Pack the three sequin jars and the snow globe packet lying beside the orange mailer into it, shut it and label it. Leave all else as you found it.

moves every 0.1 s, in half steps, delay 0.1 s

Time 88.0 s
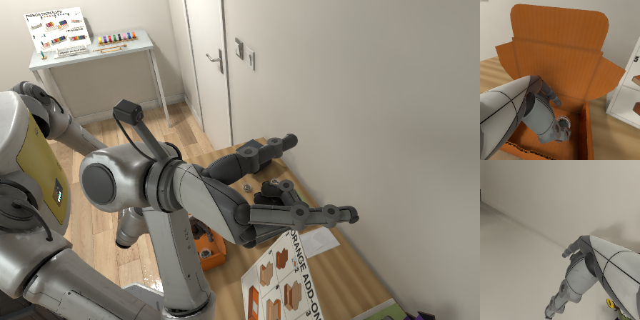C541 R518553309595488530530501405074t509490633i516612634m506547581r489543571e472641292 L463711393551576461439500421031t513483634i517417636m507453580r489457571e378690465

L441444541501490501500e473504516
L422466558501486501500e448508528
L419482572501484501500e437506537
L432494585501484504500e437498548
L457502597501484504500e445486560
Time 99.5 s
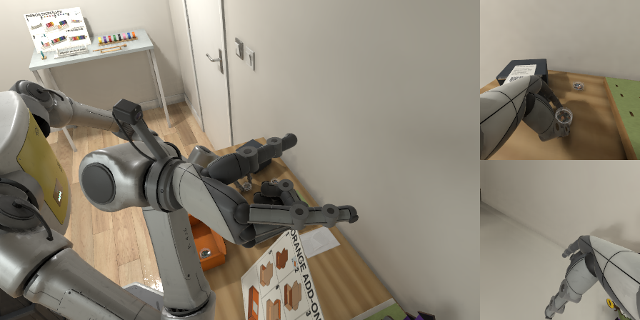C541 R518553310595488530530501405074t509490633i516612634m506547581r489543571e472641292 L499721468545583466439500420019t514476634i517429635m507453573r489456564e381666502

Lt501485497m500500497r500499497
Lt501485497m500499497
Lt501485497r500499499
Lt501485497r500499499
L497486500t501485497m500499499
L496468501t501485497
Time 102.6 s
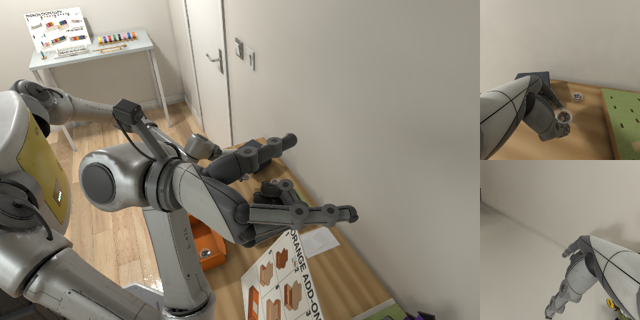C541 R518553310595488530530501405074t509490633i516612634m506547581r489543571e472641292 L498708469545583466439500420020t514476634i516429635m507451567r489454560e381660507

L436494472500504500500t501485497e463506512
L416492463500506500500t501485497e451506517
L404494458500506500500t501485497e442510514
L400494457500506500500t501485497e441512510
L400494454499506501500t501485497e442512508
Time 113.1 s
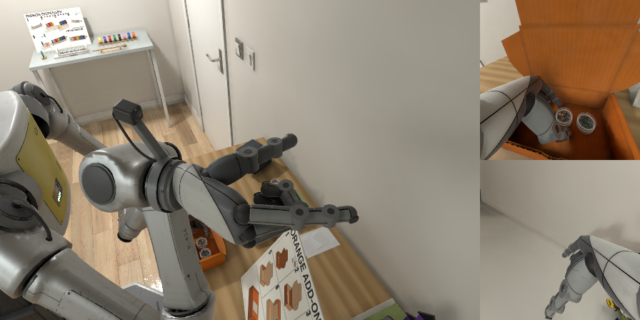C541 R518553309595488530530501405074t509490633i516612634m506547581r489543571e472641292 L459720403543584467439500421033t513484634i517417636m507452573r489455565e372690470

L497496500m500501505r500501504
L497472500e511496503
L497444503m500500502e520492502
L492426511r500500501e519492507
L483420523e512492514
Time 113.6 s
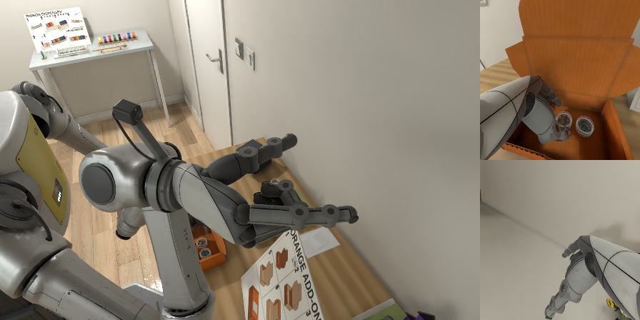C541 R518553309595488530530501405074t509490633i516612634m506547581r489543571e472641292 L459714403543584467439500421031t513482634i516416636m507453580r489456571e373689470

L466442547500498500500e485490536
L449470573e455486562
L440490589501498499500e431482578
L440498592501496499500e422474581
L451496597500498500500e425462584
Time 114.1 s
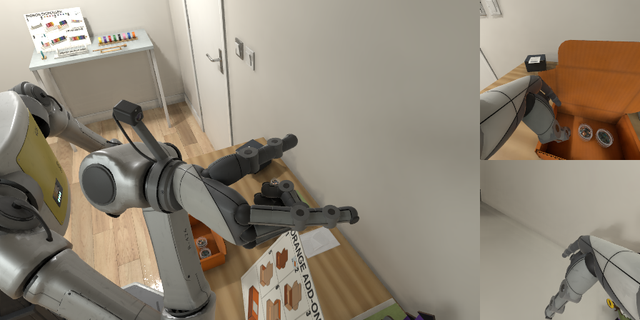C541 R518553309595488530530501405074t509490633i516612634m506547581r489543571e472641292 L449702417543584467440500420031t513482634i516416636m507453580r489456571e365686483

L471492600e435448588
L506484595500504500500e466438584
L543474585500508500500e501434574
L568468574501510501500e530438562
L582470562501510501500e545440549
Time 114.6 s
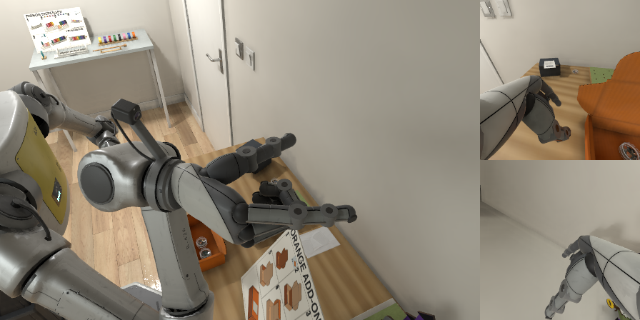C541 R517553310595488530530501405074t509490633i516612634m506547581r489543571e472641292 L447699443543584466438500421031t513482634i516416636m507453580r489456571e353672505

L589476558503512500500e549442539
L590482556504512501500e550446532
L590492556504514501500e551450524
L593500556506516503500e553454517
L592506555506516503500e557458510
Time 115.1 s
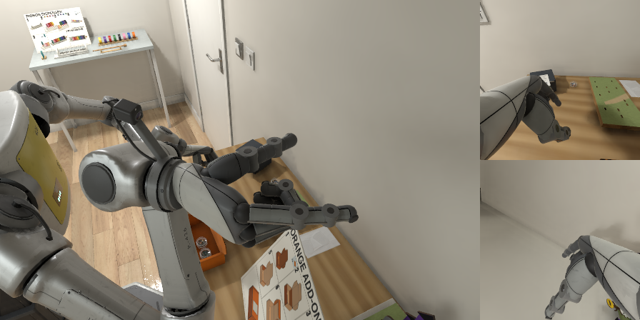C541 R518553310595488530530501405074t509490633i516612634m506547581r489543571e472641292 L471694459537586464429500429031t513482634i516416636m507453580r489456571e365656516

L593508553506516503500e559460504
L593510553507516504500e564464497
L593512553507516504500e569464492
L593514551507518504500
L596516545507518504500
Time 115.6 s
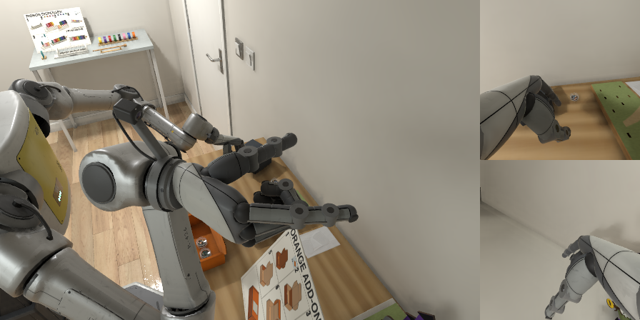C541 R518553310595488530530501405074t509490633i516612634m506547581r489543571e472641292 L496697474527589463419500442031t513482634i516416636m507453580r489456571e382645517

L595522525506520503500
L592528505504522501500
L573526490506518500500
L549520483504514499500e561488456
L522512485
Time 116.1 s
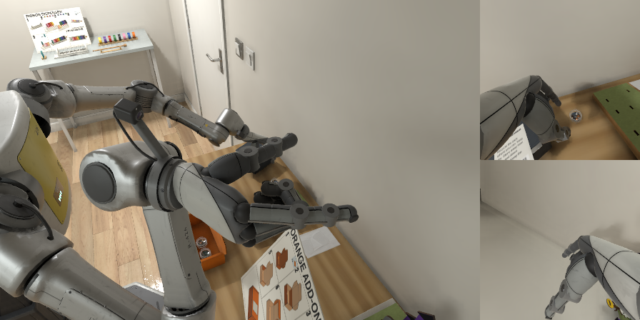C541 R518553310595488530530501405074t509490633i516612634m506547581r489543571e472641292 L521703479517591462409499458031t513482634i516416636m507453580r489456571e403638507

hold
hold
L496500501
hold
hold
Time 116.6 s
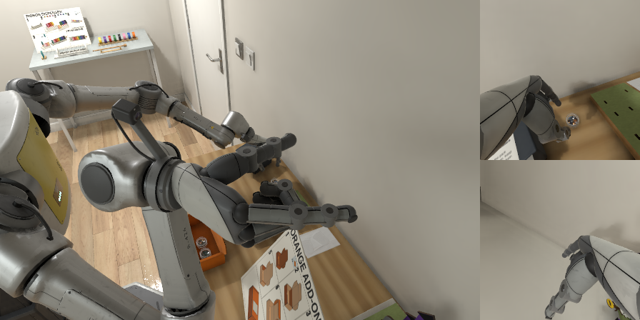C541 R517553310595488530530501405074t509490633i516612634m506547581r489543571e472641291 L524705478516591462408500461031t513482634i516416636m507453580r489456571e407637505

hold
L496500499
hold
hold
hold
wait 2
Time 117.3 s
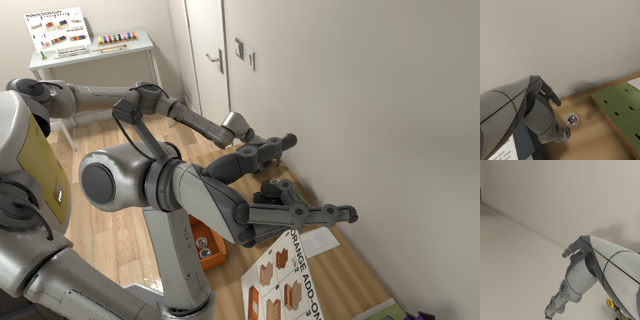C541 R518553310595488530530501405074t509490633i516612634m506547581r489543571e472641291 L524705477516591463408500461031t513482634i516416636m507453580r489456571e407638504

hold
L497498500500502500500
hold
L497496500500500500500
hold
hold
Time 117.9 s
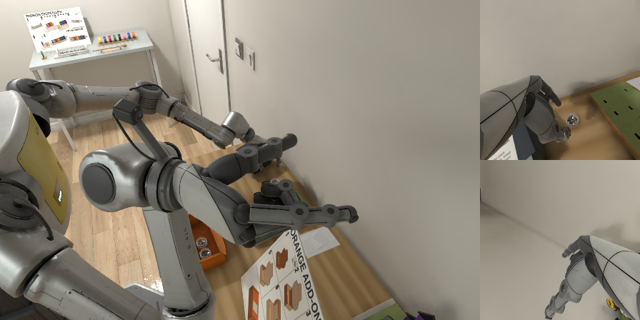C541 R518553310595488530530501405074t509490633i516612634m506547581r489543571e472641291 L524705477516591462408500461031t513482634i516416636m507453580r489456571e407637504

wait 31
L508516497t500501500i500499500
L518534493t499505500i500495500
L521542490t499506500i500494500
L518540490
L511536488
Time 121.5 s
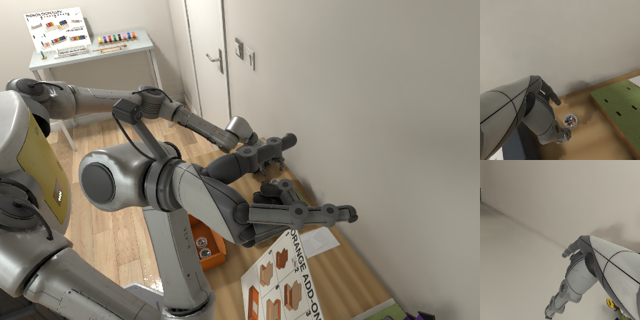C541 R518553310595488530530501405074t509490633i516612634m506547581r489543571e472641292 L528711476515591462408500462037t513486634i516412636m507453580r489456571e411640499

L504532490
L501528493
L500524492
L499514496
hold
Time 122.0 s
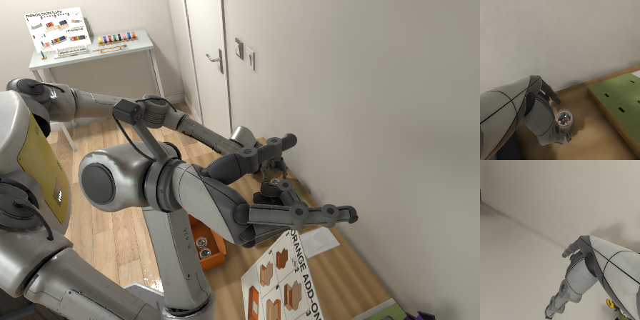C541 R518553309595488530530501405074t509490633i516612634m506547581r489543571e472641291 L530720474516591462408500461040t512488634i516410636m507453580r489456571e414645491

hold
hold
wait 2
L494496500
hold
hold
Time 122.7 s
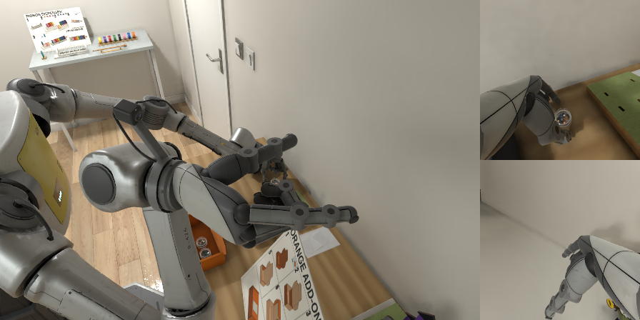C541 R518553309595488530530501405074t509490633i516612634m506547581r489543571e472641291 L530721473516591463408500461040t512488634i516410636m507453580r489456571e414646491

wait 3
Lt501495500i501503500
Lt501494500i500504500
L496496501i500504500
Li500505500
Lt500499500i500505500
Lt500499500i500506500
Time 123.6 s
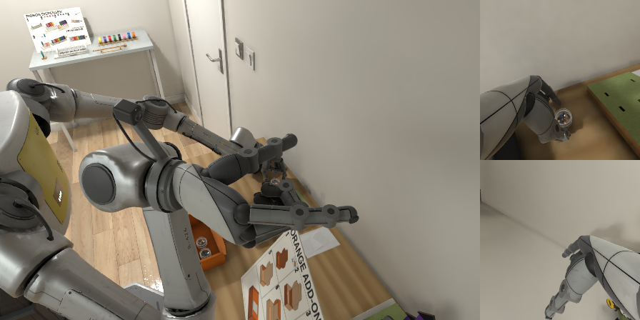C541 R518553309595488530530501405074t509490633i516612634m506547581r489543571e472641291 L530721474516591463408500461032t513482634i516415636m507453580r489456571e414646491

Lt500498500i500506500
Lt501497500i500506500
Lt501496500i500506500
Lt501496500i500506499
Lt501496500i500507499
